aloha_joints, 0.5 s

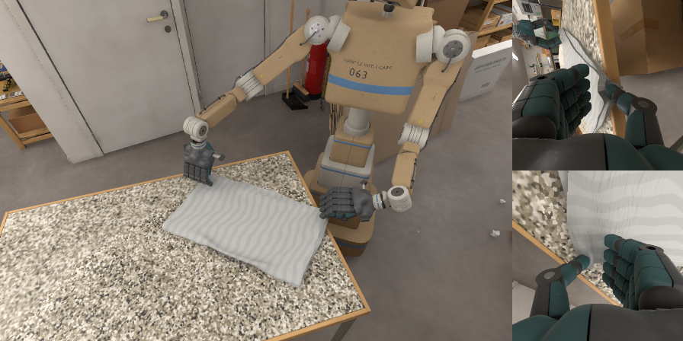R joints 24 47 60 43 -88 -10, 517 -592 52, 5 -1 -100, 100 -6 5, 26, tips 0 -29 180, 43 22 185, 14 22 185, -14 22 185, -43 22 185. L joints 15 -1 75 61 -76 -81, 512 -34 41, 16 -87 -46, -14 45 -88, 26, tips 0 27 181, 43 -25 184, 14 -25 184, -14 -25 184, -43 -25 184. Torso joints 547. Camera 1260 -39 1049, -63 -25 -74, -35 94 -3
[0.259, -0.026, 1.316, 1.065, -1.329, -1.416, 0.17, 0.000, 0.027, 0.181, 0.043, -0.025, 0.184, 0.014, -0.025, 0.184, -0.014, -0.025, 0.184, -0.043, -0.025, 0.184, 0.425, 0.813, 1.055, 0.757, -1.540, -0.180, 0.16, 0.000, -0.029, 0.180, 0.043, 0.022, 0.185, 0.014, 0.022, 0.185, -0.014, 0.022, 0.185, -0.043, 0.022, 0.185, 0.547]

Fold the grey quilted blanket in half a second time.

[0.221, -0.005, 1.385, 1.078, -1.359, -1.395, 0.46, 0.000, 0.050, 0.180, 0.043, -0.047, 0.183, 0.014, -0.047, 0.183, -0.014, -0.047, 0.183, -0.043, -0.047, 0.183, 0.460, 0.802, 1.008, 0.740, -1.533, -0.198, 0.42, 0.000, -0.048, 0.181, 0.043, 0.044, 0.183, 0.014, 0.044, 0.183, -0.014, 0.044, 0.183, -0.043, 0.044, 0.183, 0.547]
